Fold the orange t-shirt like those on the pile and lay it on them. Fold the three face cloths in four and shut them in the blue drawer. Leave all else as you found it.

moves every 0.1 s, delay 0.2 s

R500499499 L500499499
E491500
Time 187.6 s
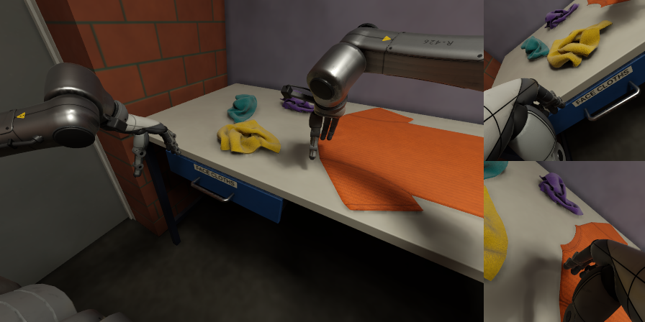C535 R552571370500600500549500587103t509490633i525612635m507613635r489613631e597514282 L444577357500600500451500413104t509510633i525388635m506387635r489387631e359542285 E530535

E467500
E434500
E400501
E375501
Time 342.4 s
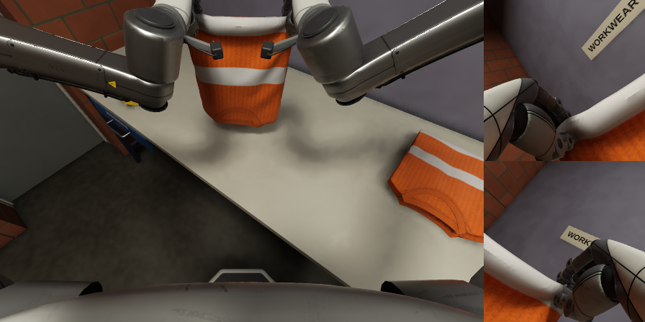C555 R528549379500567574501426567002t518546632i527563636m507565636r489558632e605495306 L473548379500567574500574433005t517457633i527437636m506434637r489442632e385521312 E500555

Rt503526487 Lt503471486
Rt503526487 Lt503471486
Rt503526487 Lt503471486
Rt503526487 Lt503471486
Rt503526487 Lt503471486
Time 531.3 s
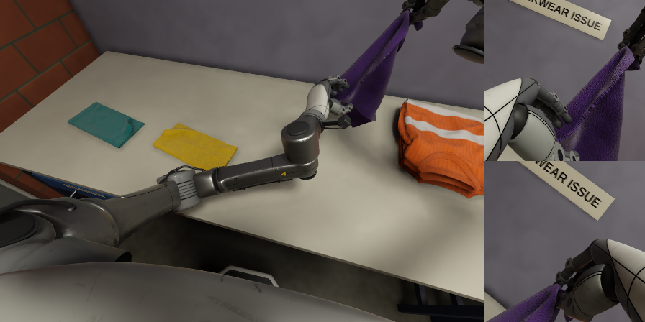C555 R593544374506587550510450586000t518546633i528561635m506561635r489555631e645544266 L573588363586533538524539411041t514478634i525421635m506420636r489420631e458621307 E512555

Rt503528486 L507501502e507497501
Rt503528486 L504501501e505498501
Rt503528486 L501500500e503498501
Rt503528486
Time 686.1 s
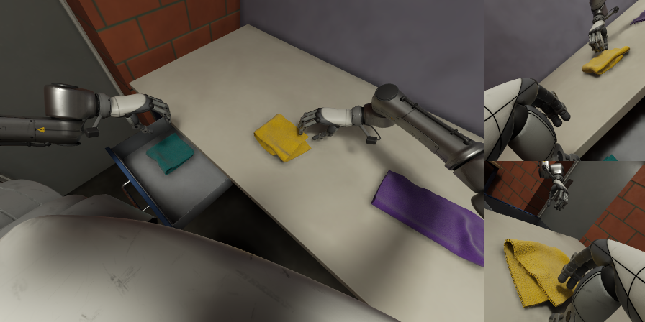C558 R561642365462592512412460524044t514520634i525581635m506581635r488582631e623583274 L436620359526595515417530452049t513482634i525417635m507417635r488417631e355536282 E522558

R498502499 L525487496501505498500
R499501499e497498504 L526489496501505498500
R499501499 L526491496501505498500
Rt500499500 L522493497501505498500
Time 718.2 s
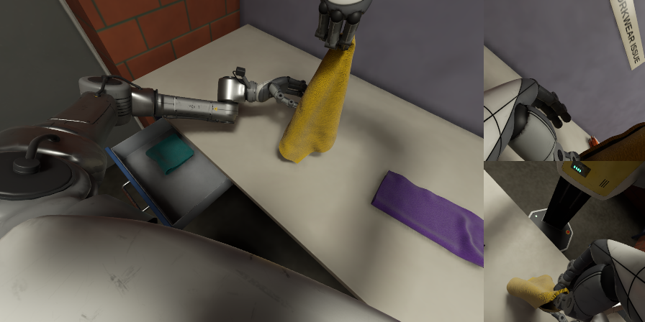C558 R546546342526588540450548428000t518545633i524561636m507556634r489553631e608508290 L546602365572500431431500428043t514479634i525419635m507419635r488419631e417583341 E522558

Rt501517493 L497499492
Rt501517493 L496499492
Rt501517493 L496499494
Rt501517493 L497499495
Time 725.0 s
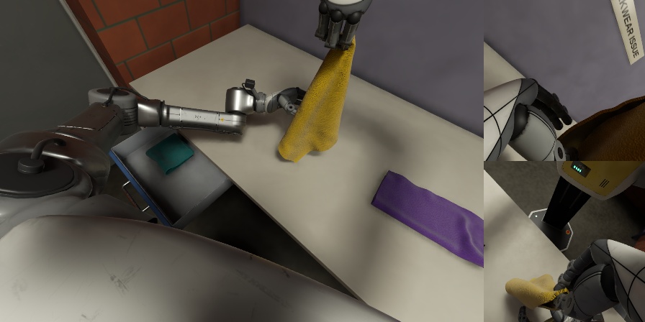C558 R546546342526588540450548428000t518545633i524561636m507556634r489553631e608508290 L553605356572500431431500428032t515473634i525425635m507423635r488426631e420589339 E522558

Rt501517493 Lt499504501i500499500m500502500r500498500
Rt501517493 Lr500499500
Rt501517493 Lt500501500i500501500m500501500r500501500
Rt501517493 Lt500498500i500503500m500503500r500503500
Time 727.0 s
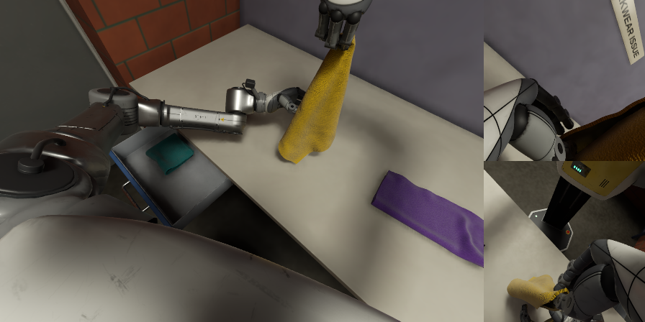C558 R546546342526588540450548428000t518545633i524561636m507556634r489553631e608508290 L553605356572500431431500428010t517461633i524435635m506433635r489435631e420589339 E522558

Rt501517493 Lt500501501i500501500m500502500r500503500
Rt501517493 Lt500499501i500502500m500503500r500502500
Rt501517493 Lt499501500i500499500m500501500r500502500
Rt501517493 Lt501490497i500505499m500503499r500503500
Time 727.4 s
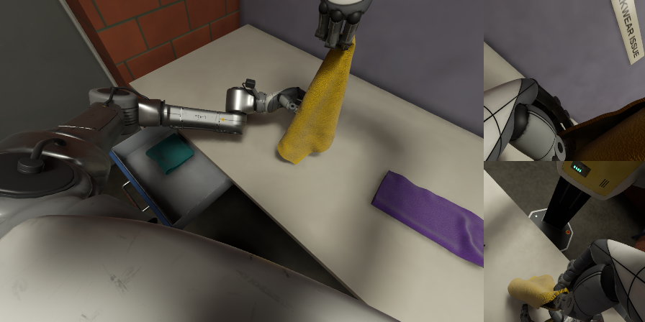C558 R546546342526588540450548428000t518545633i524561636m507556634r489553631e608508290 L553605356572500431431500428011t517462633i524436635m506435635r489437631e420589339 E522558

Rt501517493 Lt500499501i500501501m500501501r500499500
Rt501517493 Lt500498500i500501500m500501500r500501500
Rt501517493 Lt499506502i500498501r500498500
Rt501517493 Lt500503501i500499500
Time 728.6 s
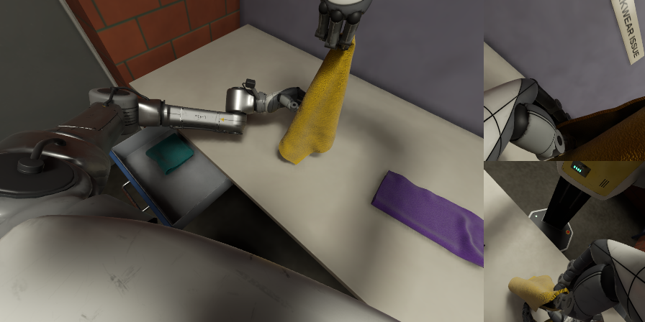C558 R546546342526588540450548428000t518545633i524561636m507556634r489553631e608508290 L553605356572500431431500428001t517459635i525441636m507442636r489446632e420589339 E522558

Rt501517493 Lt501491497i499506498m500504498
Rt501517493 Lt502481494i498510496m499507496
Rt501517493 Lt504472490i497512495m499508495
Rt501517493 Lt504469489i497513495m499509495
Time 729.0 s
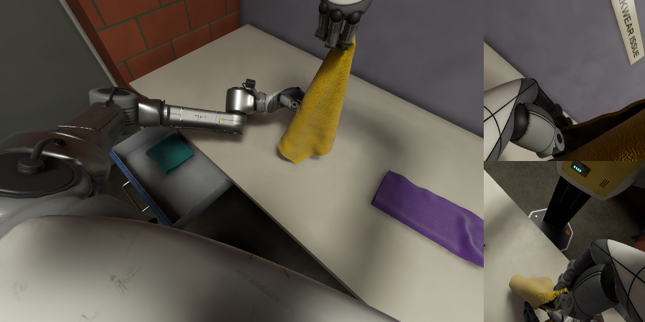C558 R546546342526588540450548428000t518545633i524561636m507556634r489553631e608508290 L553605356572500431431500428000t517461636i525446636m507445637r489448632e420589339 E522558

Rt501517493 Lt504470489
Rt501517493 Lt504470489i496512495
Rt501517493 Lt504471489m499510495
Rt501517493 Lt504471489
Rt501517493 Lt504471488
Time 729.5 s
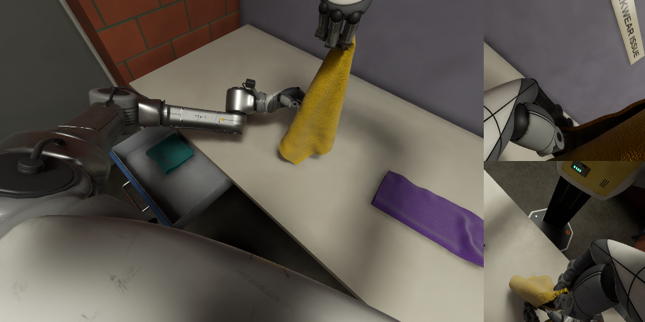C558 R546546342526588540450548428000t518545633i524561636m507556634r489553631e608508290 L553605356572500431431500428000t517459636i526446636m507444637r489448632e420589339 E522558

Rt501517493 Lt504471489
Rt501517493 Lt504471489
Rt501517493 Lt504471489
Rt501517493 Lt504471489
Rt501517493 Lt504471488
Rt501517493 Lt504471488
Rt501517493 Lt504471488
Rt501517493 Lt504471489
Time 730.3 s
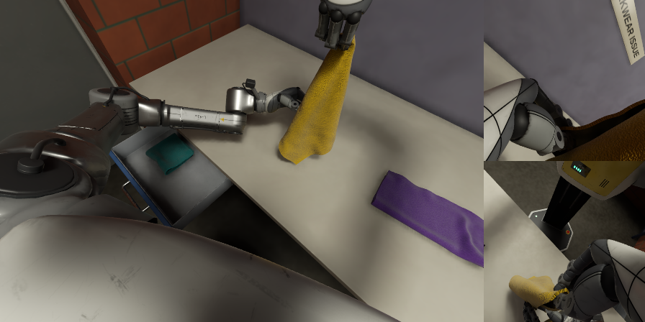C558 R546546342526588540450548428000t518545633i524561636m507556634r489553631e608508290 L553605356572500431431500428000t517458636i525446636m506445637r489448632e420589339 E522558

R503499498500501500500t501517493 L501498500501499501500t504471489
R507499498499504500500t501517493 L503496502503498503500t504471489
R511500498498508500500t501517493 L505494503505497504500t504471489
R514500498498511500500t501517493 L506493504506496505500t504471488
R514500499497512500500t501517493 L506493504506495506500t504471488
R514500499497513500500t501517493 L505493505507495507500t504471488
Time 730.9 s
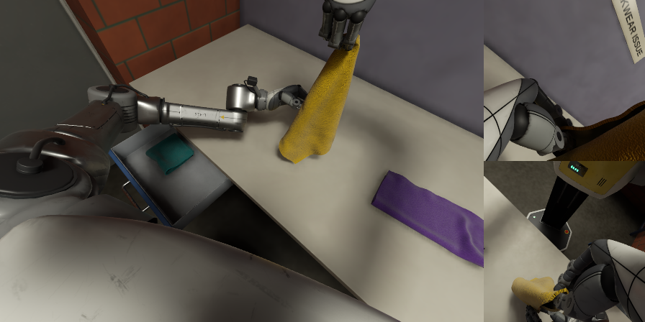C558 R551546342530589535443546432000t518545633i524561636m507556634r489553631e610508288 L555603358575508434434501425000t517458636i525446636m506445637r489448632e420587340 E522558

R513500500497513500500t501517493 L505493505507495507500t504471489
R513499500497512500500t501517493e503498497 L505494505507495506500t504471489
R512499500497512501500t501517493 L504494505506495506500t504471489
R511499500497512501500t502517493 L503494506506495506500t504471489
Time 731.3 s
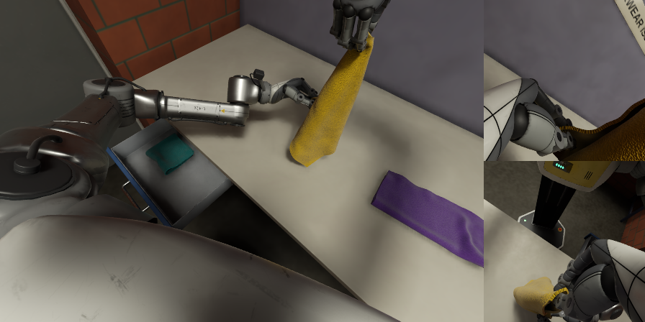C558 R556547342535590524431543442000t518545633i524560636m507556634r489553631e612507287 L557602361578521441439503420000t517458636i525446636m506444637r489448632e420583342 E522558

R510500500497512502500t502517493 L502495506507495506500t504471489
R510500501497512502500t502518493 L501496506507495506500t504471489
R510499502496512502500t502518493 L501495507506495506500t504471489
R511499502496512502500t502518493 L501494506506495506500t504471489
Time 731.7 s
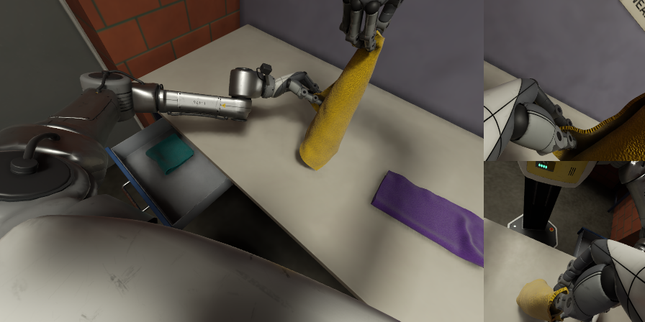C558 R560547342536592515421539452000t518545633i524560636m507557634r489553631e614508285 L558601364580532449445505417000t517458636i525446636m506444637r489448632e420580344 E522558

R511500503497512502500t502518493i498487495 L500495506506495506500t504471489
R512500503497512503500t502518493 L499495506506495506500t504471489
R512499504497512503500t502518493m499494498 L499494506506495506500t504471489
R513499505498512503500t502518493 L498495507506495506500t504471489
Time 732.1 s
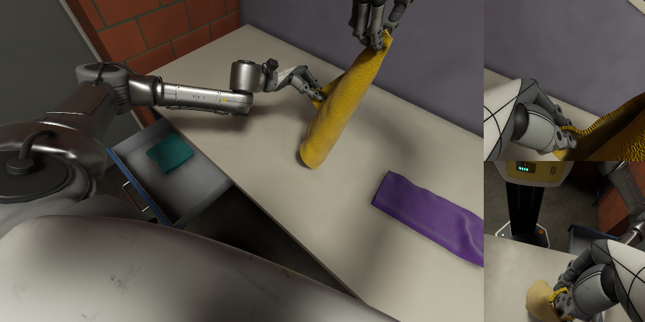C558 R565547344535594503413534465000t518546633i525561636m507557635r489553631e616509284 L558599368580543458450508413000t517458636i525446636m506444637r489448632e420575345 E522558

R513499507498511504500t502518493r500499500e502502499 L497494507506495506500t504471489
R512499508497511504500t502518492m500493497 L497494507506495506500t504471489
R511499508498512504500t502518492i498486495 L497494506506495506500t504471489
R511500509498512504500t502518492 L496495506506495506500t504471489e503484505
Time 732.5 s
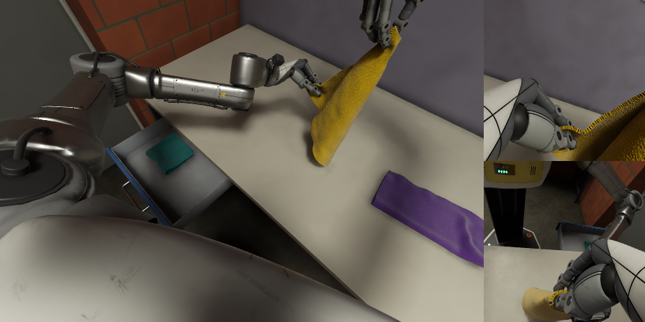C558 R570547346529595493406527479000t518546634i525561636m506558635r489553631e617510283 L557598372578553468456511411000t517458636i525446636m506444637r489448632e420570347 E522558

R511500510498512504500t502518492 L496494506506495506500t504471489
R511500510498511504500t502518492 L496494507505495506500t504471489
R511500511499511504500t502519492 L495493507505495506500t504471489
R511499511499512505500t502519492 L494493506506495506500t504471489
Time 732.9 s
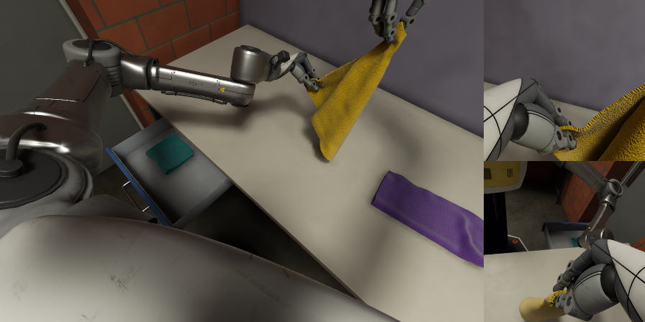C558 R574548351521596485402521496000t518545633i525560636m506557635r489553631e618512284 L555596376575562479462515409000t517458636i525446636m506444637r489448632e420563349 E522558

R510500510499512505500t502519492 L494493506506495505500t504471489
R510500510499511505500t502519493 L493493506505495505500t504471489
R510500510499511505500t502519493 L493493505505495506500t504471489
R509500511500512505500t502519492 L492494505505495506500t504471489
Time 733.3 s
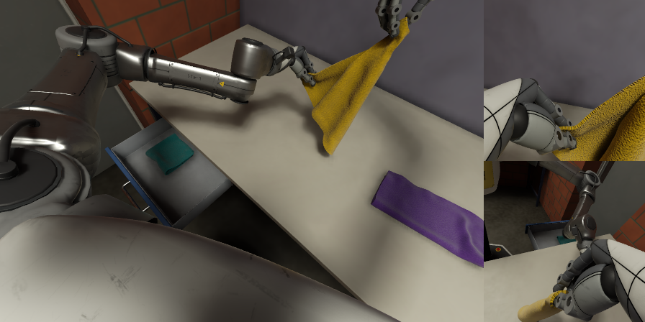C558 R579548356511597480402514513000t518545633i525560636m506557635r489553631e619514284 L552594380571569490468520408000t517458636i525446636m506444637r489448632e420558350 E522558

R508501511500512505500t502519492m500492497r500499500e498502503 L492493505505495505500t504471489
R507501511500512505500t502519492i497486494 L492493505505495505500t504471489
R506501511500511505500t502519492 L492492505505495506500t504471489
R505501512500511505500t502519492 L491493506505495506500t504471489e502485502
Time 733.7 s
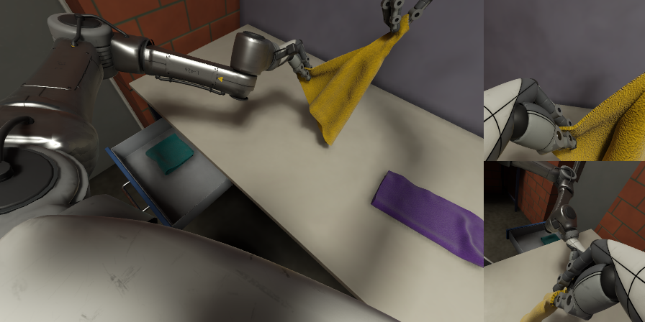C558 R582548362498597477405506532000t518546634i525561636m506558636r489552631e619515284 L548591383565576502474525407000t517458636i525446636m506444637r489448632e420554350 E522558

R504502512501512505500t502519492 L491493506505495505500t504471489
R504502511501512505500t502519492 L491492505504495505500t504471489
R504502511501512505500t502519492 L491491504504495505500t504471489
R504503511502511505500t502519492m500491496 L490492504504494506500t504471489
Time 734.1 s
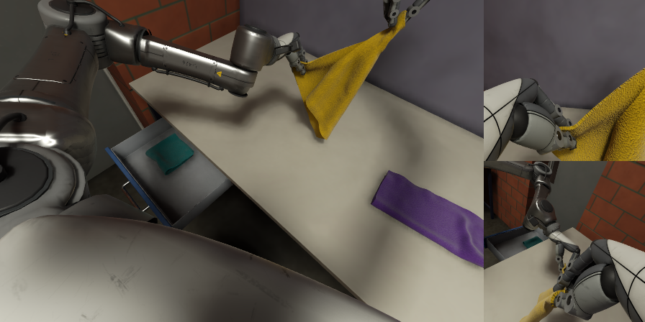C558 R584550368487597479412498547000t518546634i525561636m506558636r489552631e620517284 L544589386559580512478529407000t517458636i525446636m506444637r489448632e420548351 E522558

R503504511502511505500t502519492 L490492504505494505500t504471489
R502504512502512506500t502519492 L489492503505495505500t504471489
R501504512502512506500t502519492 L488493503504495505500t504471489
R500504511502512505500t502519492 L488493503504495505500t504471489
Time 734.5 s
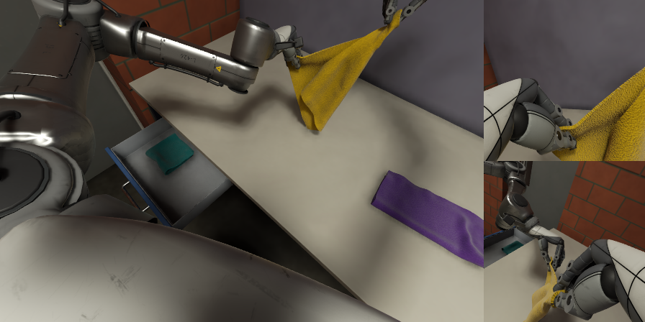C558 R584551373477596483420492560000t518546634i525561636m507558636r489552631e622520283 L540586389552583520483533407000t517458636i525446636m506444637r489448632e420544351 E522558

R499505510503512505500t502519492 L489494502504495505500t504471489
R498504509503512505500t502519492e506505495 L489496502504494505500t504471489e504493502
R497504509503511505500t502519492e505505495 L489498502503494505500t504471489e504493500
R497505509504511505500t502519492e505504497 L488498501503495505500t504471489e503496502
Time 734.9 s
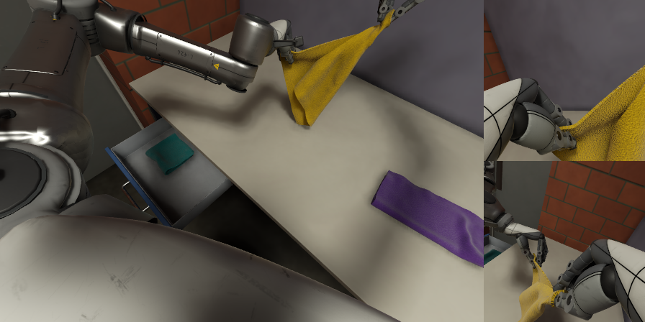C558 R584554379467594490433484572000t518546634i525561636m507558637r489552631e625522280 L535584391544585529488538408000t517458636i525446636m506444637r489448632e420541351 E522558

R496506510504512505500t502519492e505504497 L488498501503495505500t504471489e502498502
R495505510503512504500t502519492e505507495 L487498501504494504500t504471489e501498500
R494506509504512504500t502519492i497485494e505506496 L487498501504494504500t504471489
R493507508504512505500t502519492 L487498500503495505500t504471489
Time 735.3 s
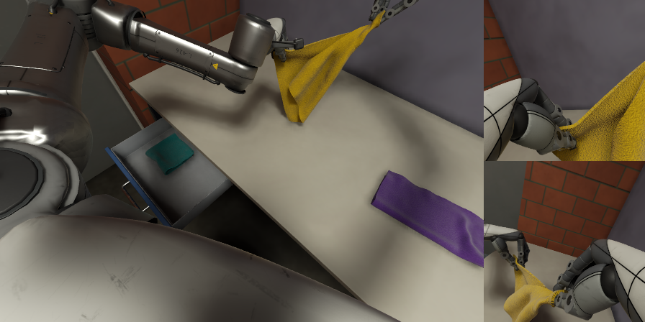C558 R582556384460591500447476582000t518546634i525561636m507558637r489552631e628524278 L529583392536586536493541409000t517458636i525446636m506444637r489448632e420539351 E522558

R493507508504512505500t502519492 L487498499503495505500t504471489
R493508507504512504500t502519492 L487497499503494505500t504471489
R492511507505512503500t502519492 L487496500503494504500t504471489
R491512507505512503500t502519492 L487495499503494504500t504471489
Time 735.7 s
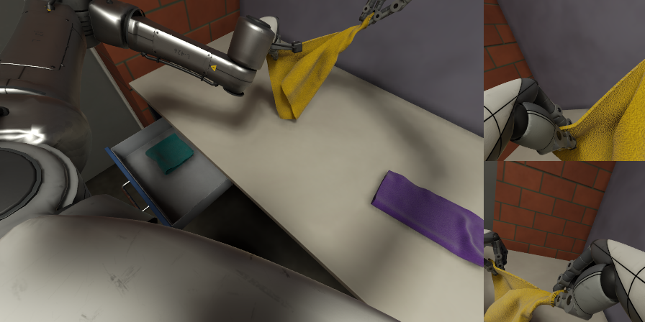C558 R579559389454588512464469588000t518546634i525561636m507559637r489552631e630524275 L523582393527586543497546411000t517458636i525446636m506444637r489448632e420538351 E522558

R490514507505512504500t502519492 L486494498503494504500t504471489
R489516507505512504500t502519492 L486493498503495504500t504471489
R483519505503509504500t502519492 L488493498502495504500t504471489e500493501
R489513502503507502500t502519492e445437523 L490493498502496503500t504471489e502493500
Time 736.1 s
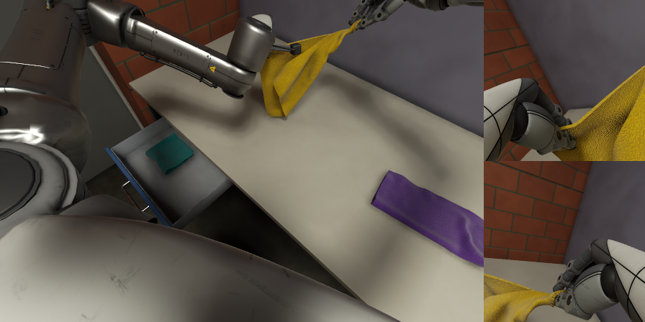C558 R575565394453584526482462591000t518546634i525561636m507559637r489552631e627515275 L517580393518585549502549413000t517458636i525446636m506444637r489448632e420537351 E522558

R498506502504507501500t502519492e449455520 L492494498502497502500t504471489
R500506502503507501500t502519492 L492495498501497502500t504471489
R498509502502507501500t502519492 L494494498501497502500t504471489
R497510502502506500500t502519492 L496495497501497502500t504471489
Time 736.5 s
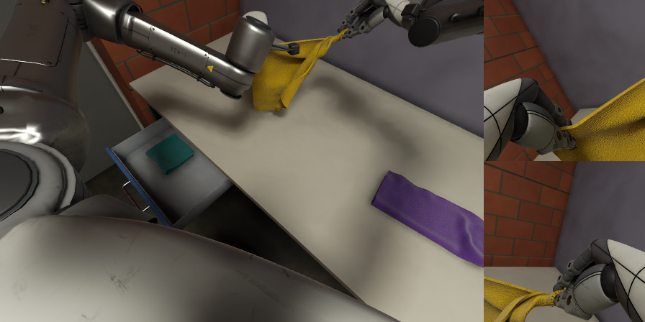C558 R572571397452580536495457590000t518546634i525561636m507559637r489552631e609495283 L513578393512585552505552415000t517458636i525446636m506444637r489448632e421535351 E522558

Rt502519492 L497496498t504471489
Rt502519492 Lt504471489
R500499498500501500500t502519492 Lt504471489
Rt502519492 Lt504471489
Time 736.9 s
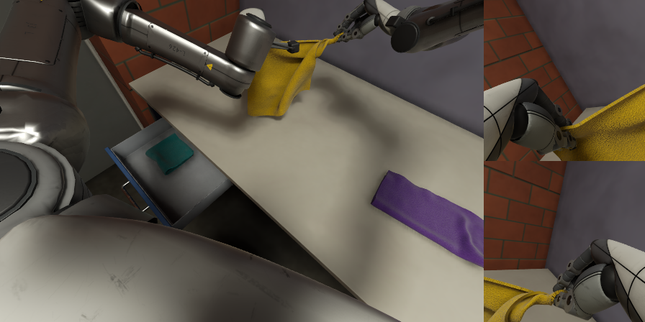C558 R571574398454580540500455589000t518546634i525561636m507559637r489552631e602493286 L511577393509584553506552415000t517458636i525446636m506444637r489448632e420534350 E522558

Rt502519492 Lt504471489
Rt502519492 L500499498t504471489
Rt502519492 Lt504471489
Rt502519492 Lt504471489
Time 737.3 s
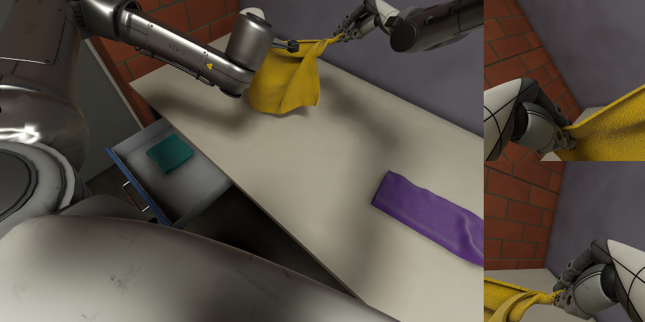C558 R571574398454579540500455589000t518546634i525561636m507559637r489552631e601493286 L511577393509584553506553415000t517458636i525446636m506444637r489448632e420534351 E522558

Rt502519492 Lt504471489
Rt502519492 Lt504471489
Rt502519492 Lt504471489
Rt502519492 Lt504471489
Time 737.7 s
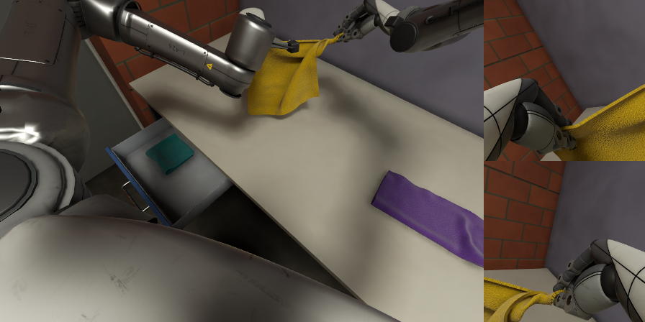C558 R571574398454580540500455589000t518546634i525561636m507559637r489552631e601493286 L511577393509584553506553415000t517458636i525446636m506444637r489448632e420534351 E522558

Rt502519492 Lt504471489
Rt502519492 Lt504471489
Rt502519492 Lt504471489
Rt502519492 Lt504471489
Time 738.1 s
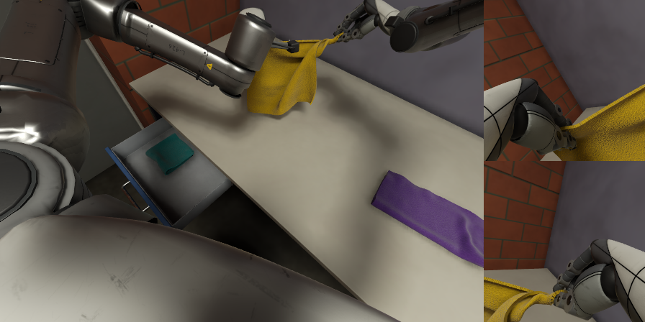C558 R571574398454580540500455589000t518546634i525561636m507559637r489552631e601493286 L511577393509584553506552415000t517458636i525446636m506444637r489448632e420534351 E522558

Rt502519492 Lt504471489
Rt502519492 Lt504471489
Rt502519492 Lt504471489
Rt502519492 Lt504471489
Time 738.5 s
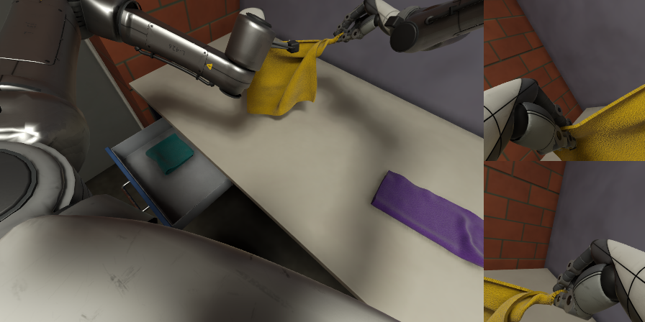C558 R571574398454580540500455589000t518546634i525561636m507559637r489552631e601493286 L511577393509584553506552415000t517458636i525446636m506444637r489448632e420534351 E522558

Rt502519492 Lt504471489
Rt502519492 Lt504471489
Rt502519492 Lt504471489
Rt502519492 Lt504471489
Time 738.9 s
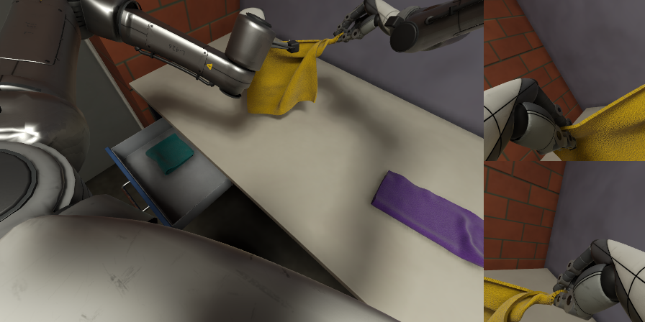C558 R571574398454579540500455589000t518546634i525561636m507559637r489552631e601493286 L511577393509584553506552415000t517458636i525446636m506444637r489448632e420534351 E522558

Rt502519492 Lt504471489
Rt502519492 Lt504471489
Rt502519492 Lt504471489
Rt502519492 Lt504471489
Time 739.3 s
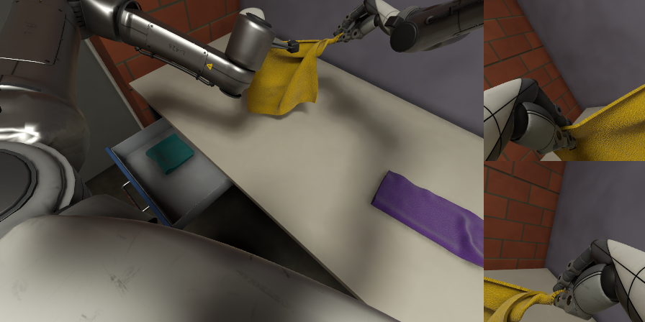C558 R571574398454579540500455589000t518546634i525561636m507559637r489552631e601493286 L511577393509584553506552415000t517458636i525446636m506444637r489448632e420534351 E522558

Rt502519492 Lt504471489
Rt502519492 Lt504471489
Rt502519492 Lt504471489
Rt502519492 Lt504471489
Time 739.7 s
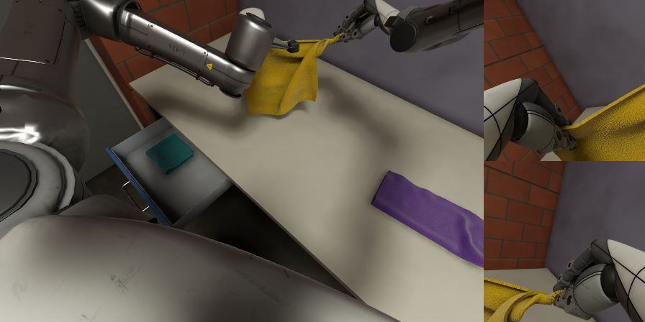C558 R571574398454580540500455589000t518546634i525561636m507559637r489552631e601493286 L511577393509584553506552415000t517458636i525446636m506444637r489448632e420534351 E522558

Rt502519492 Lt504471489
Rt502519492 Lt504471489
Rt502519492 Lt504471489
Rt502519492 Lt504471489
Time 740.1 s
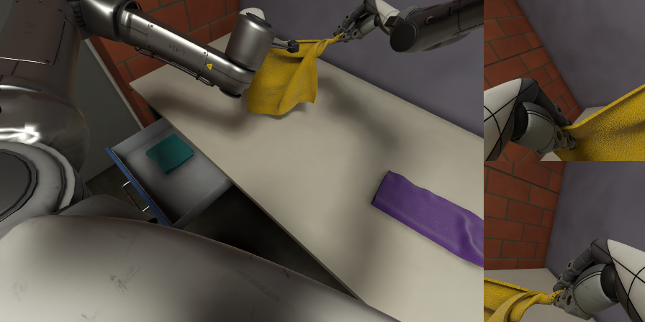C558 R571574398454579540500455589000t518546634i525561636m507559637r489552631e601493286 L511577393509584553506552415000t517458636i525446636m506444637r489448632e420534351 E522558

Rt502519492 Lt504471489
Rt502519492 Lt504471489
Rt502519492 Lt504471489
Rt502519492 Lt504471489
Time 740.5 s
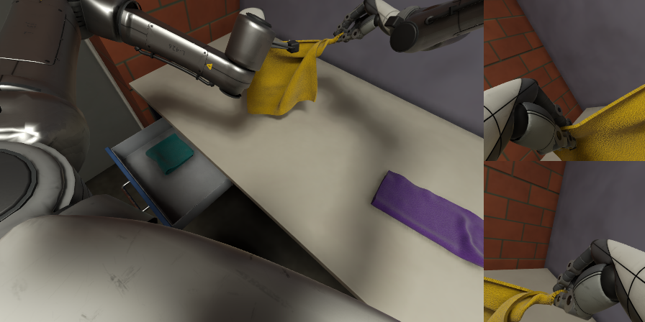C558 R571574398454580540500455589000t518546634i525561636m507559637r489552631e601493286 L511577393509584553506552415000t517458636i525446636m506444637r489448632e420534351 E522558

Rt502519492 Lt504471489
Rt502519492 Lt504471489
Rt502519492 Lt504471489
Rt502519492 Lt504471489
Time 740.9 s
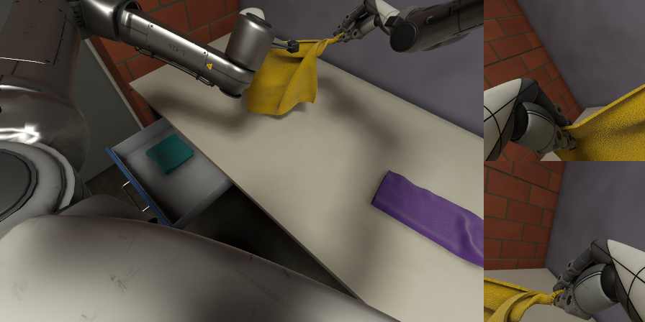C558 R571574398454579540500455589000t518546634i525561636m507559637r489552631e601493286 L511577393509584553506552415000t517458636i525446636m506444637r489448632e420534351 E522558

Rt502519492 Lt504471489
Rt502519492 Lt504471489
Rt502519492 Lt504471489
Rt502519492 Lt504471489
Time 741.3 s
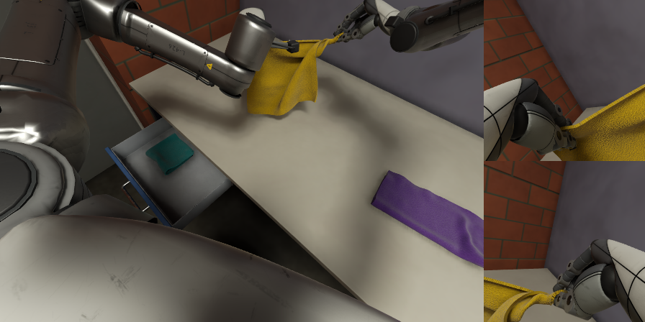C558 R571574398454579540500455589000t518546634i525561636m507559637r489552631e601493286 L511577393509584553506552415000t517458636i525446636m506444637r489448632e420534351 E522558

Rt502519492 Lt504471489
Rt502519492 Lt504471489
Rt502519492 Lt504471489
Rt502519492 Lt504471489
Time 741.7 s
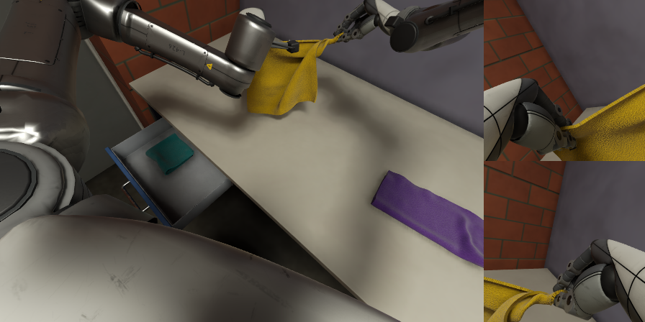C558 R571574398454579540500455589000t518546634i525561636m507559637r489552631e601493286 L511577393509584553506552415000t517458636i525446636m506444637r489448632e420534351 E522558

Rt502519492 Lt504471489
Rt502519492 Lt504471489
Rt502519492 Lt504471489
Rt502519492 Lt504471489
Rt502519492 Lt504471489
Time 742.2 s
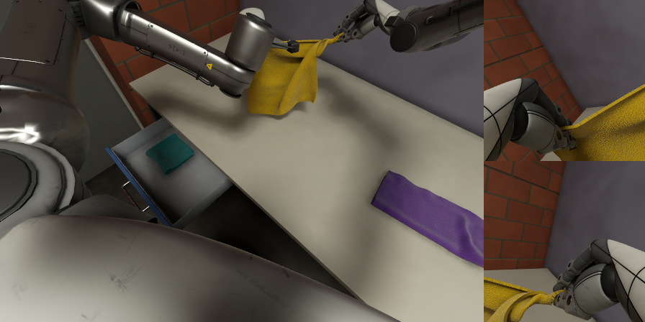C558 R571574398454580540500455589000t518546634i525561636m507559637r489552631e601493286 L511577393509584553506552415000t517458636i525446636m506444637r489448632e420534351 E522558

Rt502519492 Lt504471489
Rt502519492 Lt504471489
Rt502519492 Lt504471489
R500497493t502519492 L501499500500502500500t504471489
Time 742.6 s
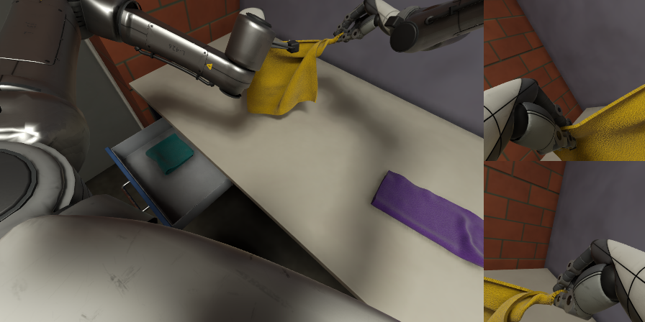C558 R571574398454579540500455589000t518546634i525561636m507559637r489552631e601493286 L511577393509584553506552415000t517458636i525446636m506444637r489448632e420534351 E522558

R499495487t502519492e505497495 L502499501500504500500t504471489
R497492481t502519492e507493490 L504498503501507500500t504471489
R495490476t502519492 L505498505501509500500t504471489
R494489473t502519492 L505498506500509500500t504471489
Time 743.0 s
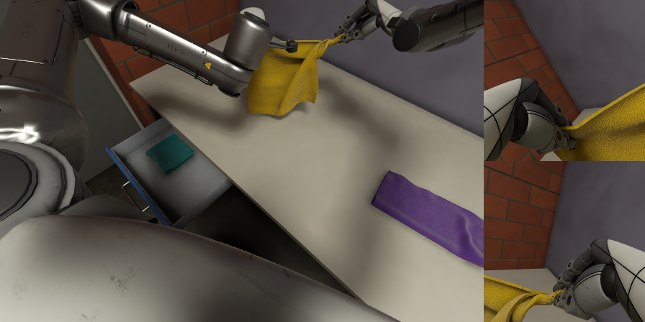C558 R571572393454579540500455589000t518546634i525561636m507559637r489552631e602489283 L512577394512584553501553415000t517458636i525446636m506444637r489448632e419534350 E522558

R493489474t502519492 L505498506500510500500t504471489
R492489475500499499500t502519492 L506498506500510500500t504471489
R491489475500498498500t502519492 L505498507500510500500t504471489
R489487474503495494500t502519492 L506498507499511500500t504471489e491496496
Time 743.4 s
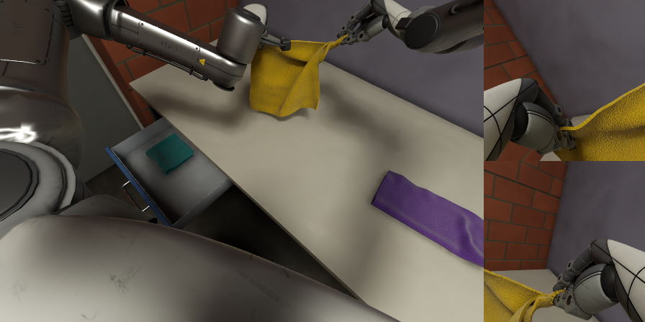C558 R567567382455580541500455589000t518546634i525561636m507558637r489552631e601481277 L515576398519584550488553416000t517458636i525446636m506445637r489448632e415533349 E522558

R487486472507492490500t502519492 L507498507499511500500t504471489e494497497
R487488474508491487500t502519492e501488487 L506497507498511500500t504471489e493498497
R489490479509490486500t502519492e506494488 L505498506498511500500t504471489e493498497
R493494487509489487500t502519492e512502492 L503499503499507500500t504471489
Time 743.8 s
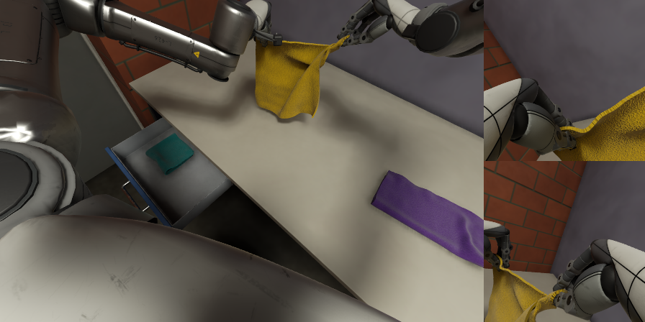C558 R563563372462582544486448584000t518546634i525561636m507558637r489552631e599473270 L518576401525586545476551417000t517458636i525446636m506445637r489448632e411532347 E522558

R497497494509490487500t502519492e514507497 L501499501500503500500t504471489
R500500497509490487500t502519492e517511498 L501499500500501499500t504471489
R500499498509490487500t502519492e516511499 Lt504471488
R500499497509490488500t502519492e517512499 Lt504471488
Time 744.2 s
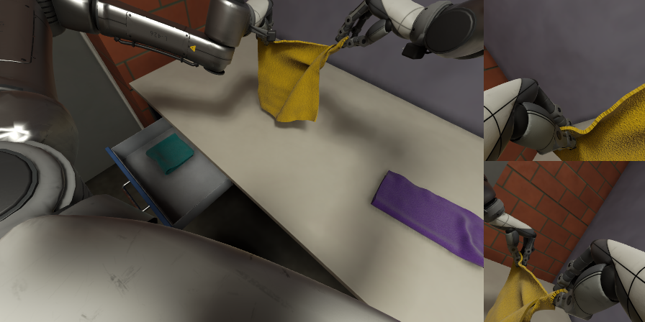C558 R561562370472582550462443573000t518546634i525561636m507558637r489552631e603473267 L519576402528586542470550419000t517458636i525446636m506445637r489448632e410531346 E522558

R499499497510490488500t502519492e517512499 Lt504471489
R499500497510491488500t502519492e518514499 Lt504471489
R499500498510491488500t502519492 Lt504471489
R500500498510490487500t502519492e518515498 Lt504471488
